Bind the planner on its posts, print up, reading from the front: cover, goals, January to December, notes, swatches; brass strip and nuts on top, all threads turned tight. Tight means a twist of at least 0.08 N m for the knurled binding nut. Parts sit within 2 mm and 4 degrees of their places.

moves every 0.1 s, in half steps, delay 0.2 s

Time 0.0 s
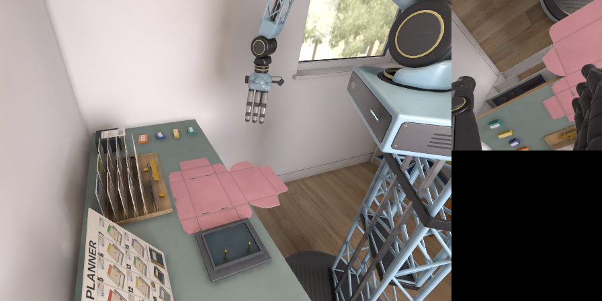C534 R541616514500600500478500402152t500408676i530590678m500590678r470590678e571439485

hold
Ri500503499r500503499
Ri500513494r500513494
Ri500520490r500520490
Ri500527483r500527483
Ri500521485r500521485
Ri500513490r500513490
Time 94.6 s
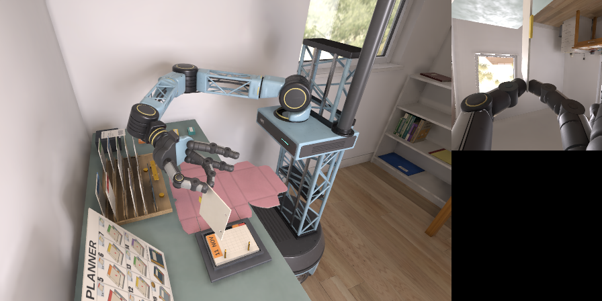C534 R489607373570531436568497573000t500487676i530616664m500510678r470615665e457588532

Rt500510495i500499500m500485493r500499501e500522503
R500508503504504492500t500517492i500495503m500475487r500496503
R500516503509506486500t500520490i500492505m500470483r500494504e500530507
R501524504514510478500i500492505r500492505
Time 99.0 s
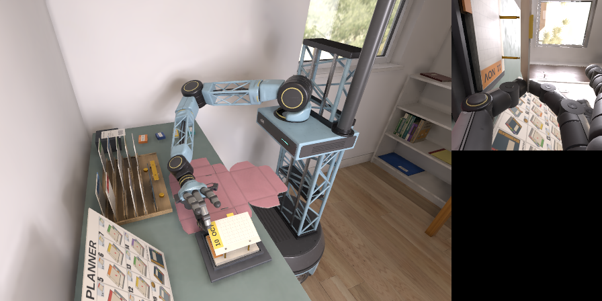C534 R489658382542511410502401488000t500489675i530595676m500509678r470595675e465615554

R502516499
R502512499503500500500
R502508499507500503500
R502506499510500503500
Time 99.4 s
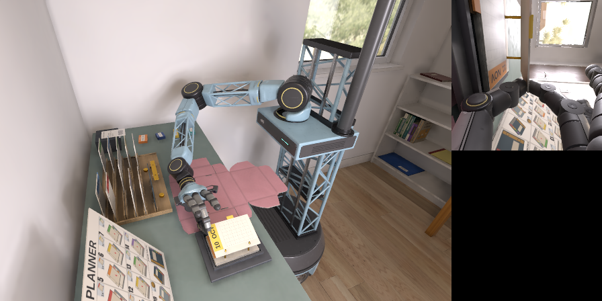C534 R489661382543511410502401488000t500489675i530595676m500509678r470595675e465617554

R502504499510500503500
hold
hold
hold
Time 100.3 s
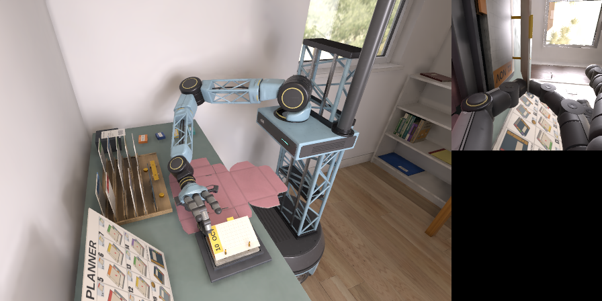C534 R490662381542518411504402482000t500489675i530595676m500509678r470595675e463611552

R470496489t500500499m500500499
R454494484501498502500t500499499i500502499m500501499r500502499
R461472491504492509500t500497500i500505498m500503500r500505498e485434472
R478448504506484518500i500515492r500514493
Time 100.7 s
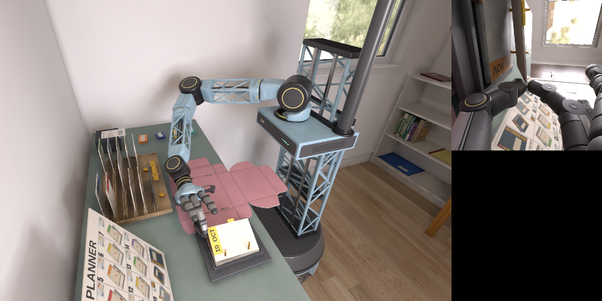C534 R484661379543518411504402482000t500488675i530595676m500511678r470595675e462608549

R491430514506480523500i500517490r500516491e493388483
R489426523509476526500t500498501i500516490r500516490e500384486
R482428533508474529500i500513491r500513491
R470438544508474529500i500510492r500511492
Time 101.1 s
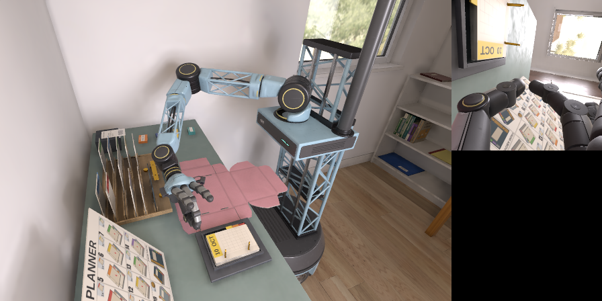C534 R481650381549527417519404479005t500485675i530610668m500513678r470610668e460592545

R458454558509474526500i500508494r500508494
R447462570509474526500
R438470579509474526500r500502498
R433478582509474526500
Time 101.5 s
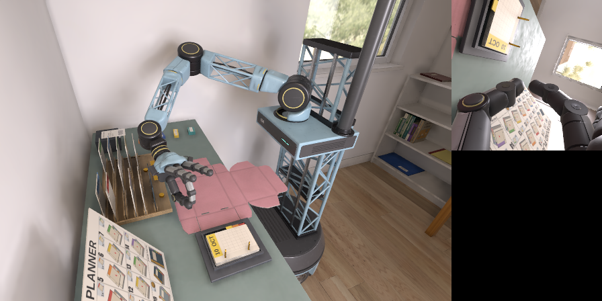C534 R472638394557545431545413480006t500484676i530624657m500513678r470624658e463565545

R432484583510476525500
R432486583509476523500r500503497
R432486583509476523500
R432488583509476526500
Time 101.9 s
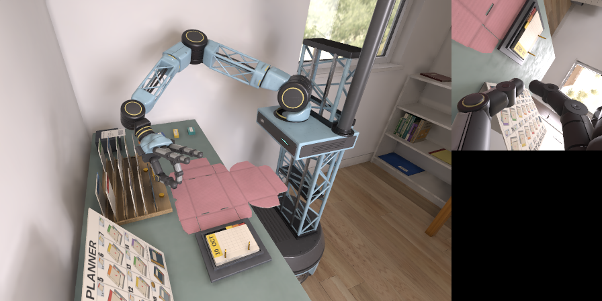C534 R460634410558558443561423484006t500484676i530625657m500513678r470622660e466556547

R432488583509476526500
R432488583509476523500
R432488583509476523500
R433488585510478525500
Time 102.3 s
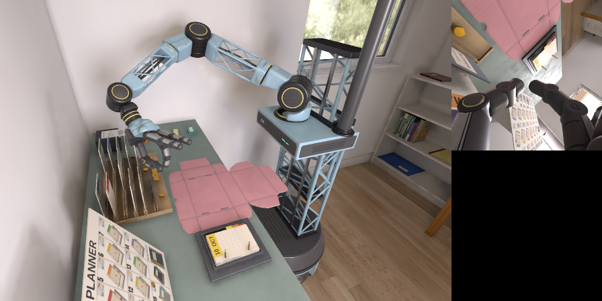C534 R445631428555571456576436492006t500484676i530625657m500513678r470622659e470549549

R434488587510478525500
R433490585510478525500
R432490583509476526500
R435488584509476526500
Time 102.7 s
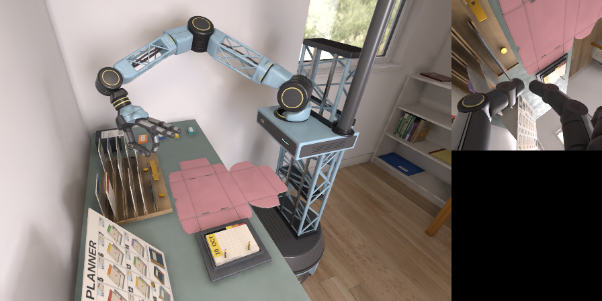C534 R431628446548582469587450502006t500484676i530625657m500513678r470622659e473544551

R433488585509478526500
R433490585510478525500
R435490584510478525500
R432490583509478526500
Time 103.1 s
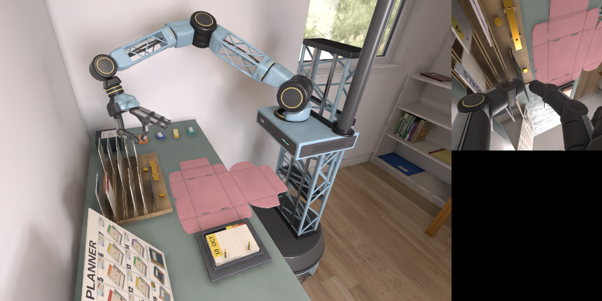C534 R416626464536591480593466515006t500484676i530625657m500513678r470622659e475539552

R429494583509478526500e509494516
R426500578507478524500
R420514560507482520500
R415526539507486517500
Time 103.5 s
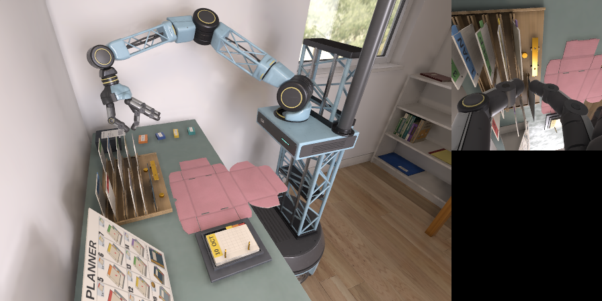C534 R399623484520598491594483531006t500484676i530625657m500513678r470622659e478537556

R427536511505492511500
R447538494
R471526491
hold
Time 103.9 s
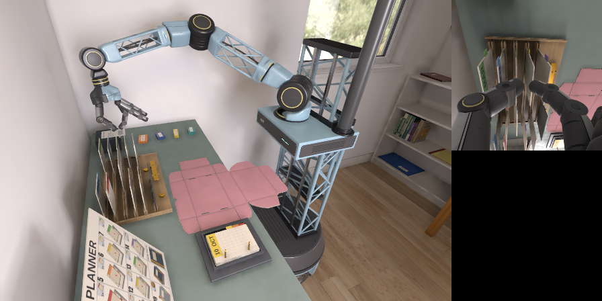C534 R384629488514599495592489537006t500484676i530625657m500513678r470622659e472544550

hold
hold
hold
hold
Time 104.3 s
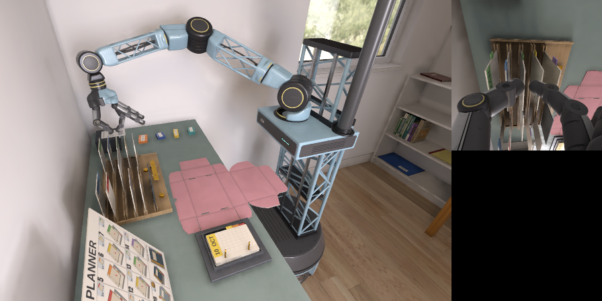C534 R383630488513599496593489536006t500484676i530625657m500513678r470622659e472545549

R500516497
R501534494
R502542496e492524506
R502538499
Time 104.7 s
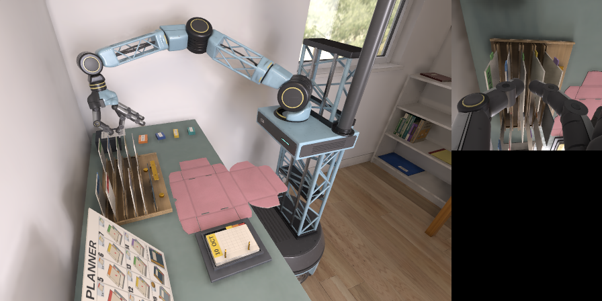C534 R383633487513599496593489536006t500484676i530625657m500513678r470622659e471545549

R500532500
R499522498
R500512500
hold
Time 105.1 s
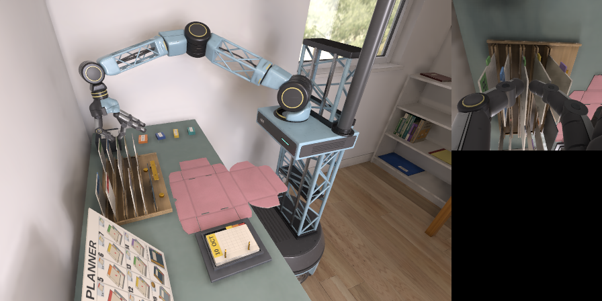C534 R383640487513599496593490536005t500485675i530625657m500513678r470622659e470549550

Rt500498501
Rt500497501m500501500
Rt500499501m500499500r500503497
R500508500t500503501m500496500
hold
Rt500503500m500495500r500503497
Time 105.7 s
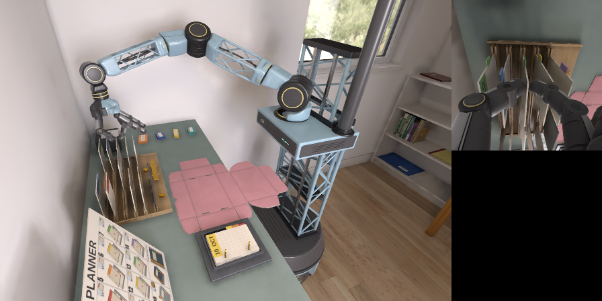C534 R383641487512599496593490536003t500486675i530625657m500513678r470622659e470549550

Rt500502499m500495498r500502498
R500500500t500508496i500496503m500484492r500499500
R500490500t500515492i500493506m500475486r500496503
R500468500t500516491i500493506m500474485r500494505
